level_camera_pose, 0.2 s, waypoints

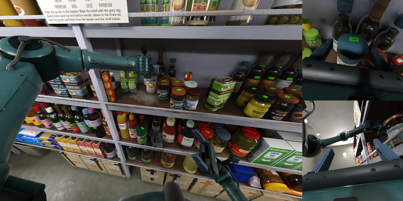R 171 356 221, -62 -75 24, 34 1 94, 100. L 2 207 602, 18 42 89, 98 -1 -19, 94. Base. Head 10 35. Camera 1440, 0 57 82, 100 0 0
R543589305438425524534501594100 L501552401518542589598499481094 B500500500 E500500

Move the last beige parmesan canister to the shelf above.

L501552403516543589598499482094
